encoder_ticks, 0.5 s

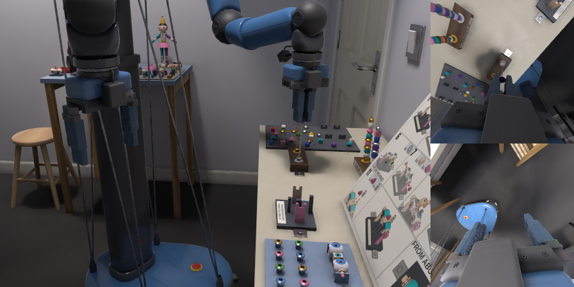R joints 34 2 113 0 -114 -34, 373 -410 168, 0 0 -100, 0 -100 0, 94. L joints -21 19 84 0 -103 -16, 519 47 136, 0 0 -100, -61 -80 0, 14. Torso joints 842. Base. Camera 887 -777 403, -57 74 -36, 80 61 -1
2430,2065,3331,2048,748,1666,94,1809,2262,3006,2049,877,1864,14,842,0,0,2048

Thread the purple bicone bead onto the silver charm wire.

2430,2065,3331,2048,748,1666,94,1809,2263,2854,2049,1027,1863,0,842,0,0,2048
